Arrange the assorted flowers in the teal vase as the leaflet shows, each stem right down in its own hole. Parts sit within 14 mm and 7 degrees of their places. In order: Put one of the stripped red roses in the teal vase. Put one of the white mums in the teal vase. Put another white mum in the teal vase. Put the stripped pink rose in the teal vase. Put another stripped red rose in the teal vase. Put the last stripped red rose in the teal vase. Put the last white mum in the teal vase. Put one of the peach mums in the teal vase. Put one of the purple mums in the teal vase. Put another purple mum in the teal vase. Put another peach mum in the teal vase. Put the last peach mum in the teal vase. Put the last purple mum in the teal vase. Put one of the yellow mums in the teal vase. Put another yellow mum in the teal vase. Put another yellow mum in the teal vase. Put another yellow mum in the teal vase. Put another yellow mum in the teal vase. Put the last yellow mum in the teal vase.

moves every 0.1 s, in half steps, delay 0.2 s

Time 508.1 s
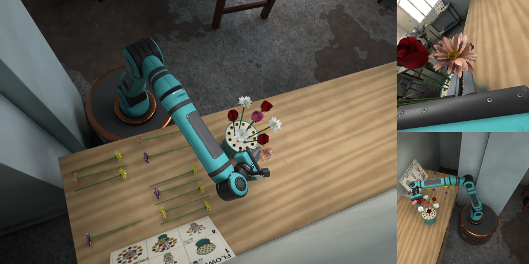C567 R584733331560537571556544430004

hold
hold
hold
hold
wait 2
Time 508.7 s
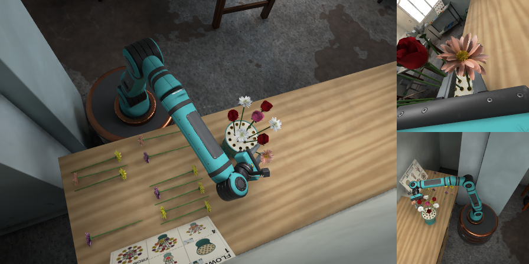C567 R584733331560537571556544430028

hold
R480494484
R461492468498498499500
R440496456490490493500
R426504456480480484500
R417516462466466472500
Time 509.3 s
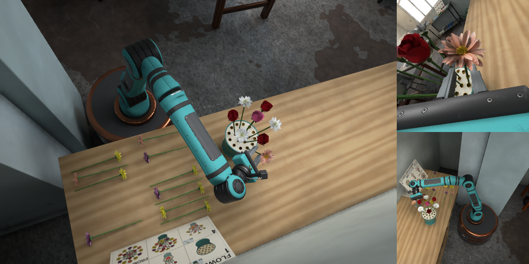C567 R581733328560538571556543430028

R412526469455454464500
R413534474448446459500
R416538478445444457500
R417540479446442455500
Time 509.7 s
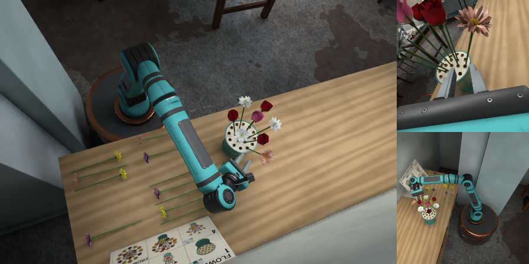C567 R568736321552543574574519436028

R418540482444442454500
R419540480443442456500
R419540480443442456500
R420540479445440457500
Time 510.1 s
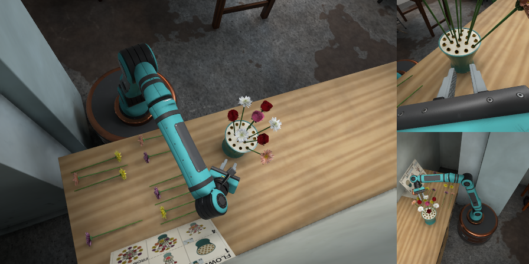C567 R554743318541554573591481463028

R420540479445440457500
R421540477445438457500
R423540478445438457500
R424540476445438457500
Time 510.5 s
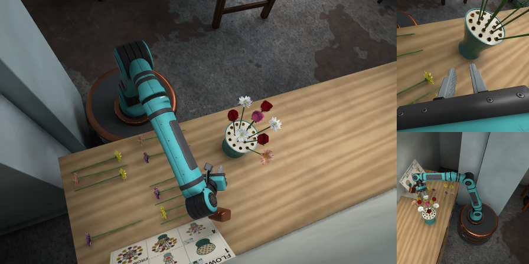C567 R541750314533568566588453505028

R424538476445440457500
R425538475445440457500
R425536475445438460500
R426536473445438460500
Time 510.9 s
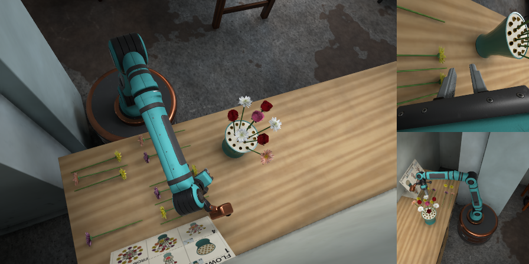C567 R529757310530579554565441549028

R428536474445438460500
R428534474445438460500
R431534474445438460500
R432536475444436461500
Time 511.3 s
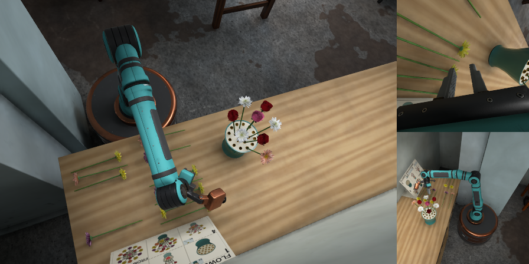C567 R517763305534585540528451582028

R434538476444438461500
R442538479447442464500
R453538484454450468500
R474540492466462479500
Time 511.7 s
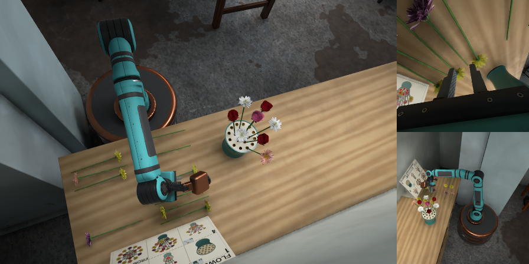C567 R506769301542587526487478597028

R494540501477476487500
R502530504
R505514503
hold
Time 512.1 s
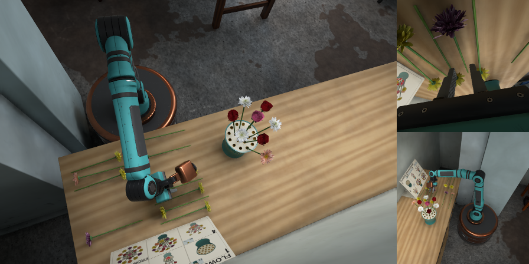C567 R502776299549585519465499594028

hold
hold
R508512506
R518528510
R527544514
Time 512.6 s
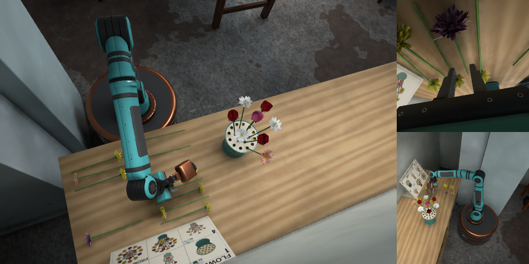C567 R502777299549585519465500593028

R531552514
R531550514
R527544514
R519530508
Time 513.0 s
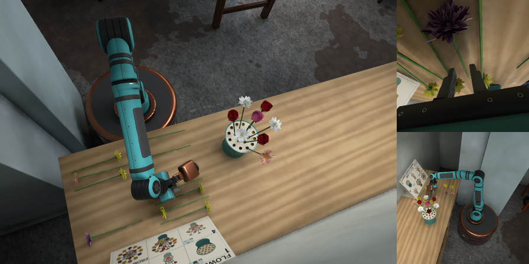C567 R505782301549585519465500594028

R512518508
R507508505
hold
hold
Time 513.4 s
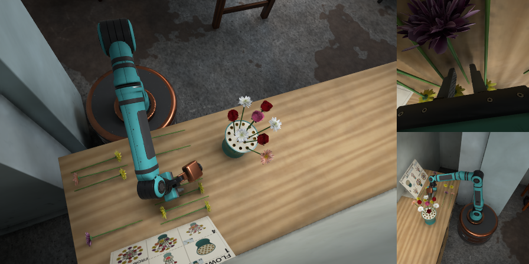C567 R509789302549585519465500593028

hold
R499498502500500500478
hold
hold
